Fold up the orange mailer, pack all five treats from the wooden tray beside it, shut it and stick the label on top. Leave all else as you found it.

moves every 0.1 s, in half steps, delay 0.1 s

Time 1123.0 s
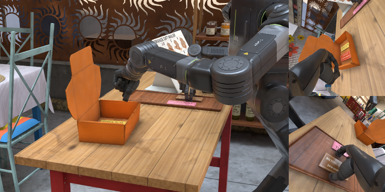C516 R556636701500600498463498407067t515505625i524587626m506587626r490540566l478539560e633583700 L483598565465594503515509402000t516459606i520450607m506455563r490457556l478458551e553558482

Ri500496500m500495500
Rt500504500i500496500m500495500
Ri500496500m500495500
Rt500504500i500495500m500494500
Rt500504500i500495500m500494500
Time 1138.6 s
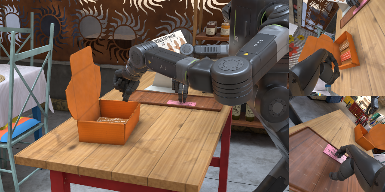C516 R547634694499600498471498404061t515508624i524586625m506581626r490541566l479539560e626580709 L483598565465594503515509402000t516459606i520450607m506455563r490457556l478458551e552559482

R499486498m500505500
hold
Rm500504500
hold
hold
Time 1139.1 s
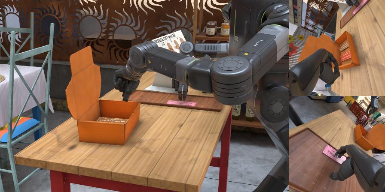C516 R547632694500600498471498404063t515508624i524586625m506585626r490541566l479539560e626580709 L483598565465594503515509402000t516459606i520450607m506455563r490457556l478458551e552559482

R520498483m500501500
R542498469
R556498462
R558498460
R555498460
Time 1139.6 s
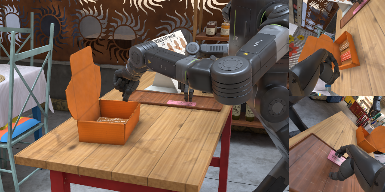C516 R556632687500600499471498404063t515508624i524586625m506586626r490541566l479539560e635578704 L483598565465594503515509402000t516459606i520450607m506455563r490457556l478458551e552559482

R552500462
R542506469e540504456
R531512478e528520450
R515518487e512522462
R504522495
